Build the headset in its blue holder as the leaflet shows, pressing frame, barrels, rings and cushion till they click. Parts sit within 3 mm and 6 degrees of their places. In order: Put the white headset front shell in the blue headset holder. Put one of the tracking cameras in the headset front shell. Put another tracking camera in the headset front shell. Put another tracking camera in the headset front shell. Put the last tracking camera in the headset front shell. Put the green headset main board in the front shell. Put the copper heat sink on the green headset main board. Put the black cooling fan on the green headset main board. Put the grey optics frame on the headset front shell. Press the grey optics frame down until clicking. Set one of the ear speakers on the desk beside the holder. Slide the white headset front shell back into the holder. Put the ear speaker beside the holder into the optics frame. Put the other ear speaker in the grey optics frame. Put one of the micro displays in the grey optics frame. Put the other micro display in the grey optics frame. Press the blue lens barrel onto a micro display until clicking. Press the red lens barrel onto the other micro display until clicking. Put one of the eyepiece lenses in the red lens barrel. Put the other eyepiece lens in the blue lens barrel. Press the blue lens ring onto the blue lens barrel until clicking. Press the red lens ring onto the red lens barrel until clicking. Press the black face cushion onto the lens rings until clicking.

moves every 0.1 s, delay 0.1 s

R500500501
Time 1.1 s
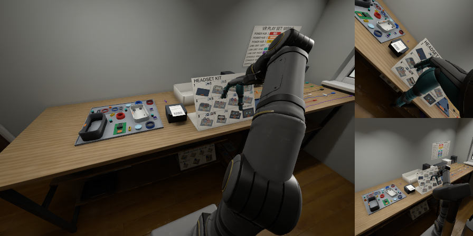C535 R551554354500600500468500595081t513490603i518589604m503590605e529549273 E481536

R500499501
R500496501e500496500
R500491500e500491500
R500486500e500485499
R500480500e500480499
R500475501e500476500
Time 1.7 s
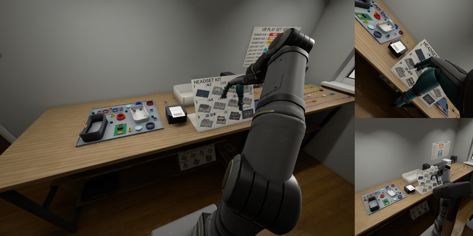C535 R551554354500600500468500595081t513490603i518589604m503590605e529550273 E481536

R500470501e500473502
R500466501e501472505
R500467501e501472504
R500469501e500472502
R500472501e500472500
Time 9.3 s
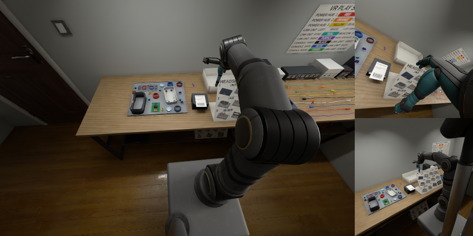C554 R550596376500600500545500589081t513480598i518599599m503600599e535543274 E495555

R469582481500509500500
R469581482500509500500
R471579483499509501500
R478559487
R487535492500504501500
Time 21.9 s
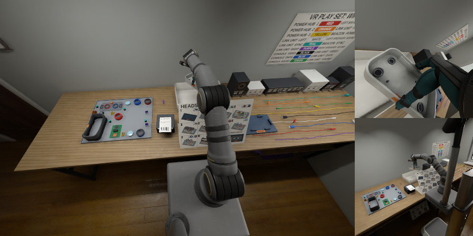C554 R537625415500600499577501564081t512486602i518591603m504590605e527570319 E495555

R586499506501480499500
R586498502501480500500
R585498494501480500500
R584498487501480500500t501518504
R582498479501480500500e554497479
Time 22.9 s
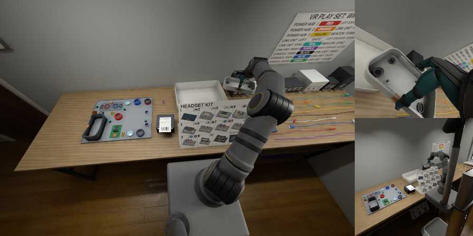C554 R600625405500600500533500594081t513486602i518591603m504590605e565567308 E495555

R568503449500479500500
R564503444500479500500
R560505441500479500500
R558508440500479500500
R552521444500481500500
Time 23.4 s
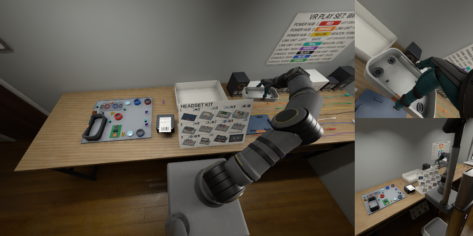C554 R626627384500600500505500600081t513486602i518591603m504590605e581573295 E495555

R545537452500485500500
R531557467500490500500
R517570482
R507579493
R502580498t501518504m499494501
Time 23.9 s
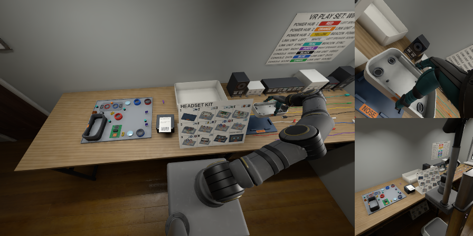C554 R640645370500600501489499599081t513486602i518591603m504590605e591584289 E495555

R500570499
R499555500
R499537500
R499522500
hold
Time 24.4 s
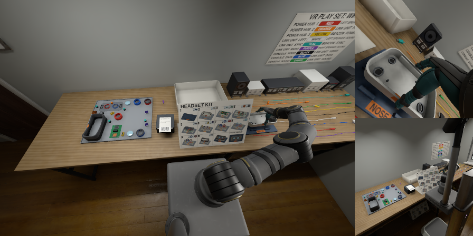C554 R640668369500600500488500599081t513486602i518591603m503590605e595597290 E495555

R500504500
R500501501
hold
hold
hold
hold
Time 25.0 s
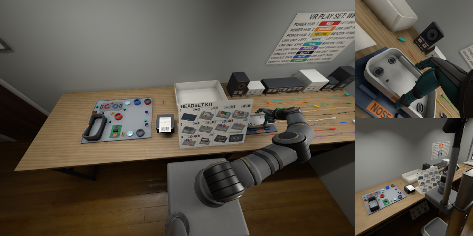C554 R640670369500600500489500599081t513486602i518591603m503590605e595598290 E495555

Rt499517504m501494501
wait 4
R499499500
hold
hold
hold
R499500500
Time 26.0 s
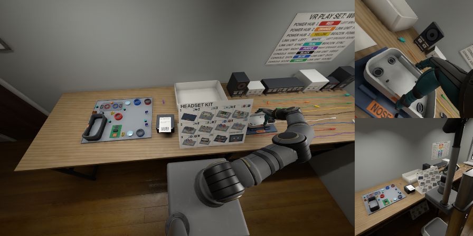C554 R640670369500600500489500599081t513485602i518591603m504590605e595598290 E495555

R499501499500500501500
R499503497500501502500
R499504496500501503500
R500505497
R500505498
R500504499
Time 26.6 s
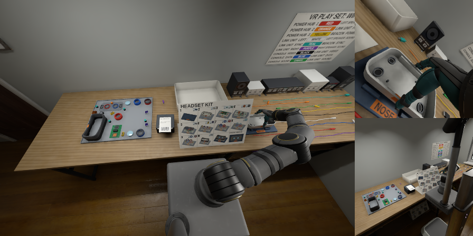C554 R640672368497600500489499599081t513485602i518591603m504590605e595599290 E495555

R499504500
R499504500
R499504500
R500504500
R500504500t501518504i500489504
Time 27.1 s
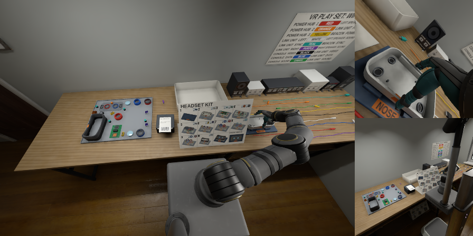C554 R640673368497600500489499599081t512485602i518591603m504590605e595600290 E495555

R500504501
R499504501
R499505501
R499505500
R499506500
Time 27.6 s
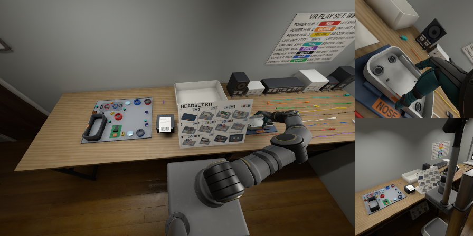C554 R640675368497600501490499599081t512486602i518592603m504590605e595602290 E495555

hold
R500499501
R499499501
hold
hold
hold
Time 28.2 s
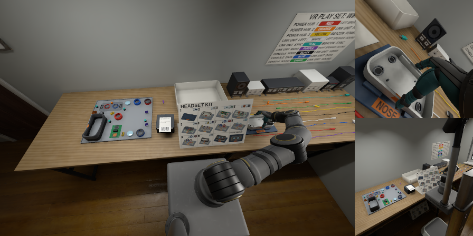C554 R640675368497600500489499599081t512486602i518592603m504590605e595602290 E495555

hold
hold
R500500501t502517504i499488504m499493501
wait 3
R501501500
hold
R500501501
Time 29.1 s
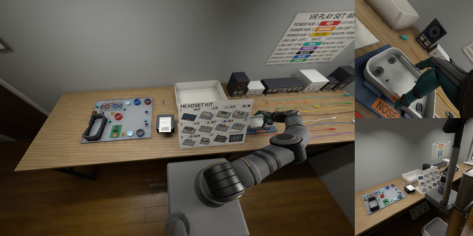C554 R640675368497600500489499599081t513486602i517591603m503590605e595602291 E495555

R500502501
hold
R499503501
R499503500
Rt499518503i500489503m500494500
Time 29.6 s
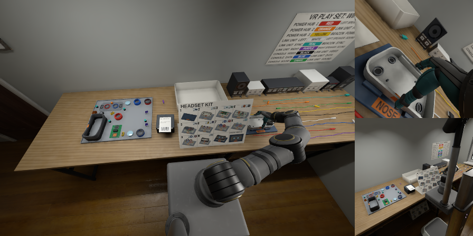C554 R641676368497600500489499599081t514485602i518591603m503590605e595603291 E495555

hold
R500501501
hold
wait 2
R500500501t499514503i499490504m500494501
Rt499506502i500496502m500497501
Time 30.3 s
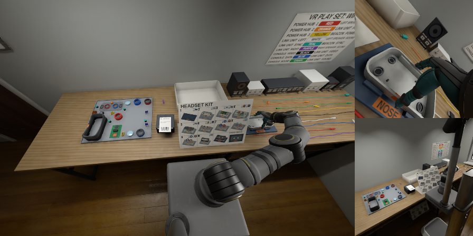C554 R641676368497600500489500599081t514487602i518592603m503591605e595603291 E495555

Rt500499500i500501500m500501500
R500499501i500501499m500501499
R500498500t501500500i500502499m500502499
R500496500t501500500i500503498m500503498
R499493500t500498499i500506497m500505497
R499490500t499492495i500513491m500509494
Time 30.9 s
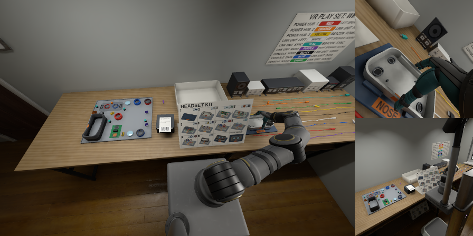C554 R641676368497600500489499599081t514483601i518593603m503593604e595603291 E495555

R499484500t499495496i500509494m500506496
R500479501t499498498i500504497m500502499
R500482500t500502500i500500499m500499501
Rt500502501
Ri500502498
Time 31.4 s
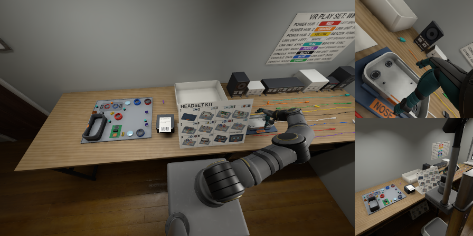C554 R641670368497600500489499599081t513479598i518599600m503600600e595599290 E495555

Ri500502498
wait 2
Ri500502498m500499500
Rt500502501i499500499m500483502
R499500501t500505503i497496501m500455493
Rt500508504i496494502m501444472
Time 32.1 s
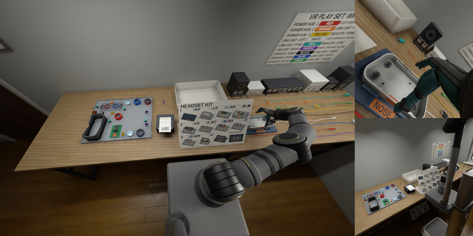C554 R641669368497600500489499599081t513481599i517596601m503594601e595598290 E495555

Rt500507504i497495502m502460465
Ri498499500m501482474
Rm501495489
Rm500498494
Rm500499495
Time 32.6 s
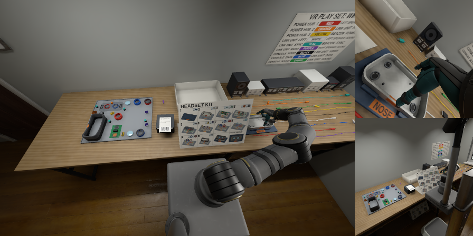C554 R640669368497600500489499599060t513489603i513587605m505537567e595598290 E495555

hold
hold
hold
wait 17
R500474500t500510501i500494500
R500448500t500516501i500488500
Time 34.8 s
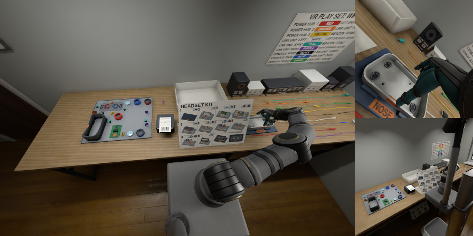C554 R640669368497600500489499599059t513489603i513586605m505536562e595598290 E495555

R500425500t500515501i500488500
R496418501t500512500i500489500
R485422509500501500500t500513500i500487500
R472431518500502500500t500513500i500488500
R455452530500503500500t500504500i500495500
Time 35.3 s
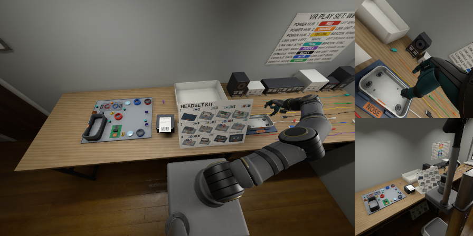C554 R640645369498600501490499599030t513510605i513568605m505536562e592585288 E495555

R442472539500504500500t500504499i500496499
R434487544500505500500t500499500i500498500
R430495547500506500500t500503500i500496500
R428498547500506500500t500501500i500499500
R427499547500506500500t500507499i500495499
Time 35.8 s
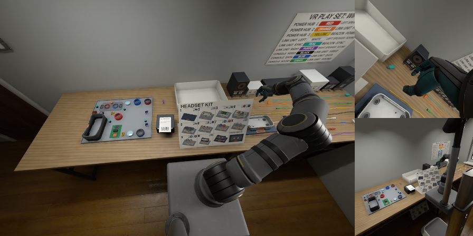C554 R619632383498600500495499600020t513516604i513561605m505536562e583572292 E495555

R425499543500506500500t500502500i500499500
R423499539501506500500t500503500i500498500
R420499532501506500500t500508499i501492499m500500498
R418499526501506500500t500502500i500499500m500501500
R417499522500506500500t499498501i499502501m500500501e458484515
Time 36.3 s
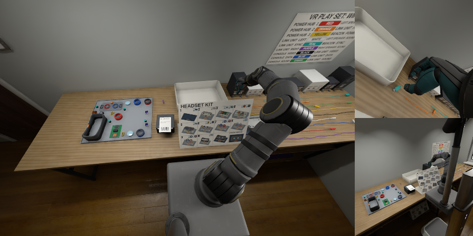C554 R590632400498600501504500600012t513522604i513556605m505536562e570565301 E495555

R417499520500506500500e456487514
R416499519500506500500t500497500e454491515
R416500517500506500500i500501500
R415499513500506500500
R414499509500506500500
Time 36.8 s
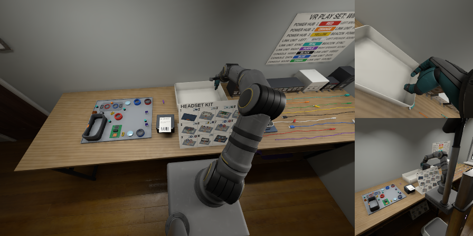C554 R558632408498600500512500599014t513520604i513558606m505536562e552560307 E495555

R414499502501506499500
R414500495501506499500
R415499490500506500500
R415499488500506500500
R416499487500506500500
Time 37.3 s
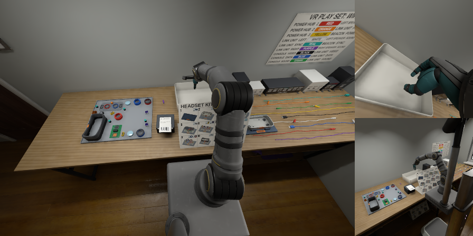C554 R525632409499600501520500598015t513520604i513559606m505536562e533559309 E495555

R416500485500506500500
R416500482500506500500
R418501477500506500500
R420502471500506500500e465509493
R423503465500506500500
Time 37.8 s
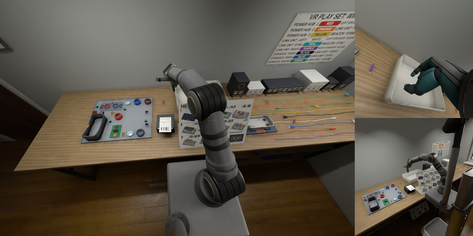C554 R492632403499600500528500596015t513520604i513559606m505536562e517561308 E495555

R425504460500506500500
R426505457500506499500
R427505456500506499500
R428507456500506499500
R434520460500505500500
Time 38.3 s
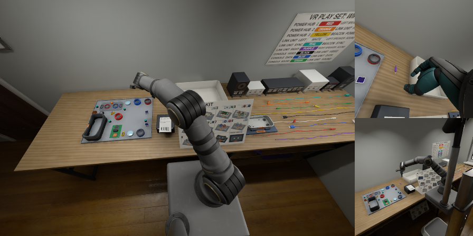C554 R462634389500600501536499593015t513520604i513559606m505536562e503565304 E495555

R443536465500504500500
R461555476
R478570486
R491579494
R497581498
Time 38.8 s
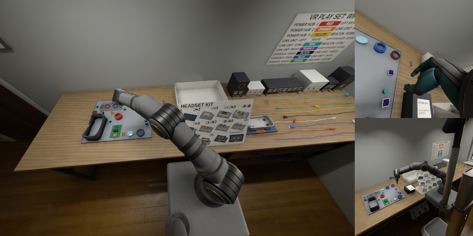C554 R442649377501600501541499591015t513520604i513559606m505536562e490577303 E495555

R500570499500500501500
R501556500
R501537500
R501522500
R501511500
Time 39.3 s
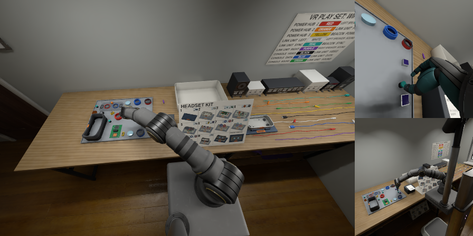C554 R441675376501600500541499591015t513520604i513559606m505536562e485591305 E495555

hold
hold
hold
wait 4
R502499500
hold
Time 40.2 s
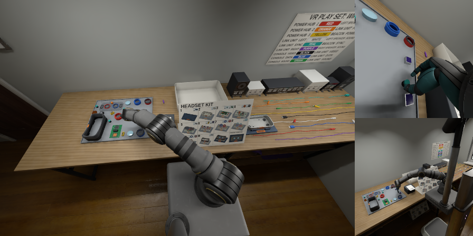C554 R441678376500600501541499591015t513520604i513559606m505536562e485592305 E495555

hold
hold
hold
R501506499
R501511498499500500500
R500511498
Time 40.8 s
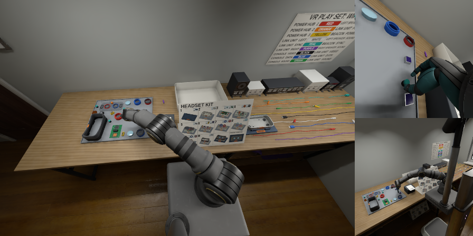C554 R441678376500600501541499591015t513520604i513559606m505536562e485592305 E495555

R500507498
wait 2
R501500500
hold
Rt500502501i500496500
Rt500504501i500494500
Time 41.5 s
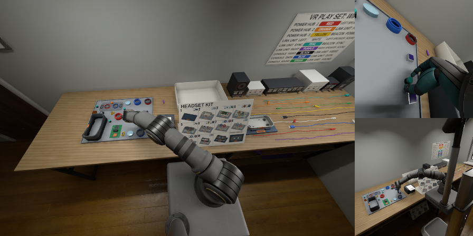C554 R441681375500600500541500591015t513520604i513559606m505536562e484594305 E495555

Rt500505500i500494500
Rt500506500i500494500
Rt500506500i501494500
Rt500505500i501493500
Rt500504498i500495498
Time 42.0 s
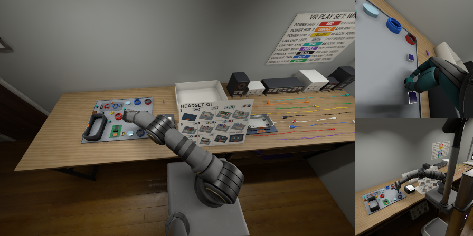C554 R441681375500600500541500591006t513526605i513552606m505536562e484594305 E495555

R501500500t501509497i501490496m500500498
Rt501514495i502486494m500500497
Rt501515495
Rt501515495i502486495m500500497
hold
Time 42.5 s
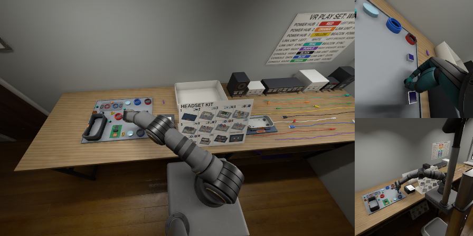C554 R441681375500600500541500591004t513527605i513549605m505536560e484594305 E495555

Rm500500497
hold
hold
R501493500m500500497
R501483500
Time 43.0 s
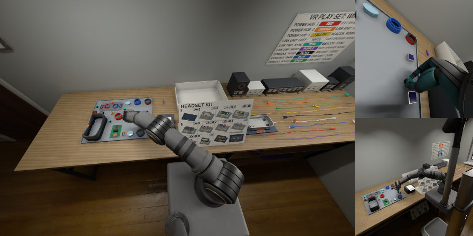C554 R441681375500600500541500591004t513527604i513550606m505537557e484594305 E495555

R505462501
R511443503m500501498
R524433507500496500500e525444496
R536432511500491500500
R549436514500487500500
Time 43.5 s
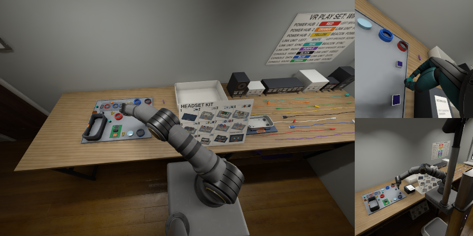C554 R445664376500600500539500592004t513527604i513550606m505538553e488583304 E495555

R556441517500485500500
R561444517500484499500
R563447518500484499500
R566451518500484499500
R569456517500484500500
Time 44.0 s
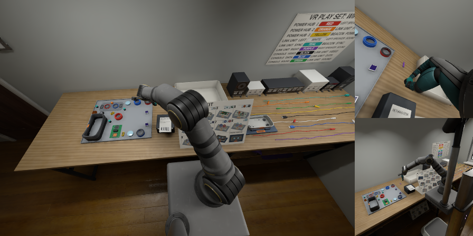C554 R467642383500600500519500598004t513527604i513550606m505538553e505561301 E495555

R574467516500483500500
R578477515500481500500
R582487514500480499500
R583493513500480499500
R584497511501480499500
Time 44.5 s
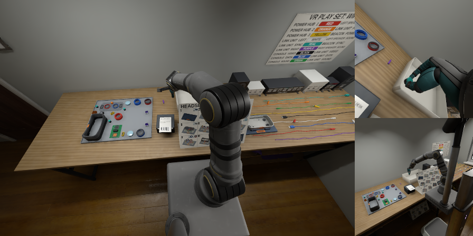C554 R496631388500600500495500600004t513527604i513550606m505538553e524551297 E495555

R585498510501480500500
R586499508501480500500
R587499505500480500500
R587498503501480500500e565515498
R586498501501479500500
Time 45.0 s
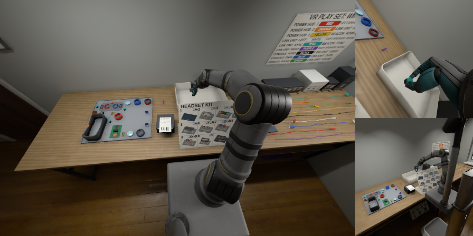C554 R527631391500600499469501595004t513527604i513550606m505538553e545551297 E495555

R586499499501479500500
R586501497501479500500
R586504494500480500500
R585507491500480500500
R584510489500480500500
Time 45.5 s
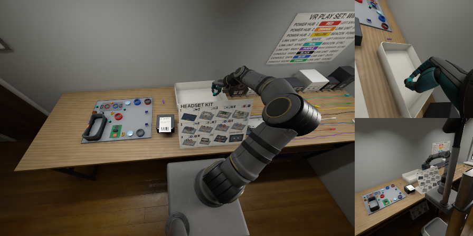C554 R560631390500600500444500583004t513527604i513550606m505538553e568560296 E495555

R583512487500479500500
R583514487500479500500
R578513487500481500500
R557511490500486500500
R533507493
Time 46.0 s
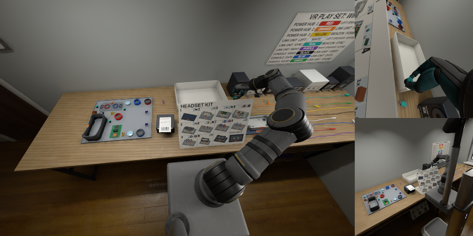C554 R591635386499600501424499564004t513527604i513550606m505538553e582577299 E495555

hold
hold
hold
hold
B500499500
B498493500
